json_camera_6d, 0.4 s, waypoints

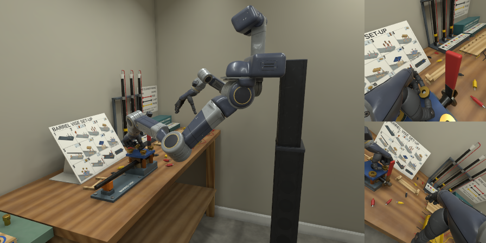R 21 -57 1415, 2 98 20, -93 -6 37, 96, tips 15 -12 123, 21 106 124, 4 106 125, -13 107 122, -28 104 102. L -233 140 1278, 28 83 48, 76 12 -64, 19, tips 18 -22 106, 17 -68 108, 6 -43 73, -10 -41 66, -21 -40 59. Base. Camera 501, -2 -98 -20
{"right": {"position": [0.021, -0.057, 1.415], "rotation": [-0.371, 0.192, -0.909, -0.929, -0.058, 0.367], "gripper": 0.096, "thumb": [0.015, -0.012, 0.123], "index": [0.021, 0.106, 0.124], "middle": [0.004, 0.106, 0.125], "ring": [-0.013, 0.107, 0.122], "little": [-0.028, 0.104, 0.102]}, "left": {"position": [-0.233, 0.140, 1.278], "rotation": [0.592, -0.542, 0.596, 0.756, 0.118, -0.644], "gripper": 0.019, "thumb": [0.018, -0.022, 0.106], "index": [0.017, -0.068, 0.108], "middle": [0.006, -0.043, 0.073], "ring": [-0.010, -0.041, 0.066], "little": [-0.021, -0.040, 0.059]}, "base": [0.000, 0.000, 0.000]}

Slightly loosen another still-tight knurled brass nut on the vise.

{"right": {"position": [0.021, -0.057, 1.415], "rotation": [-0.371, 0.193, -0.908, -0.929, -0.058, 0.367], "gripper": 0.096, "thumb": [0.015, -0.012, 0.123], "index": [0.021, 0.106, 0.124], "middle": [0.004, 0.106, 0.125], "ring": [-0.013, 0.107, 0.122], "little": [-0.028, 0.104, 0.102]}, "left": {"position": [-0.233, 0.141, 1.277], "rotation": [0.593, -0.543, 0.595, 0.755, 0.117, -0.645], "gripper": 0.000, "thumb": [0.019, -0.047, 0.097], "index": [0.022, -0.045, 0.094], "middle": [0.006, -0.044, 0.069], "ring": [-0.010, -0.041, 0.061], "little": [-0.021, -0.040, 0.056]}, "base": [0.000, 0.000, 0.000]}
